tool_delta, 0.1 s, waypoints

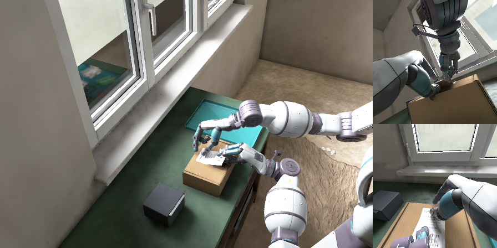R 38 1024 948, -41 81 -42, -82 -13 55, 3, tips 22 42 153, 24 76 155, 9 54 92. L 123 1014 897, -87 43 23, 45 90 0, 6, tips 21 -39 153, 24 -75 155, 9 -54 93. Camera 1886, -1 68 73, 100 2 0

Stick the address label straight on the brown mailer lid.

R493499507499499501509t488491501i500500500m500500499 L502499500500500500499t501498501i500500500m500500500
